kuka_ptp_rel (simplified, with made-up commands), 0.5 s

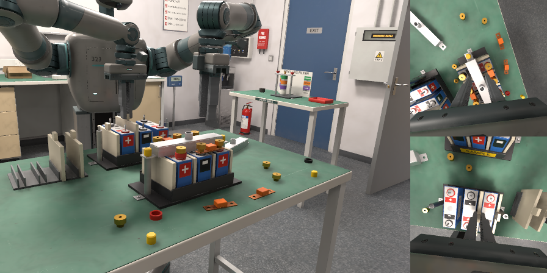R joints 112 17 -94 130 -73 79 -82, 382 -10 152, 1 0 -100, 21 -98 0, 9. L joints 116 25 -110 84 -65 85 140, 665 140 203, 0 -1 -100, 100 -5 0, 41. Torso joints 649. Base. Camera 1440 -287 378, -85 46 -26, 47 88 5

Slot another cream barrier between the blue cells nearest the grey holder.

R: PTP_REL {A1 -1.22, A2 -0.23, A3 -1.00, A4 0.45, A5 -1.88, A6 -0.50, A7 0.66}
R: GRIP(0.4)
